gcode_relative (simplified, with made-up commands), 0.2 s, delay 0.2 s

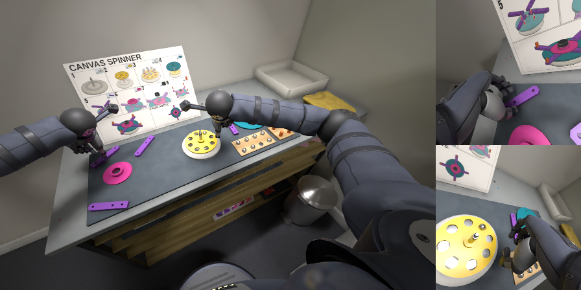R 569 -182 927, 0 -1 -100, 89 -47 1, 11, tips 17 28 106, 17 66 108, 6 43 74, -10 40 66, -22 39 60. L 633 265 900, 0 0 -100, -74 -68 0, 32, tips 15 -23 125, 24 -70 126, 6 -70 125, -10 -40 66, -21 -39 59. Base. Camera 125 -26 1362, 64 -22 -74, -32 -95 0

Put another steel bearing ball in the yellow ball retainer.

T1 G91 G1 X-24.1 Y-26.9 Z-13.3 A-0.1 B-0.4 C2.2 S11.6
T2 G91 G1 X0.0 Y0.0 Z0.0 A0.0 B0.0 C0.0 S32.2
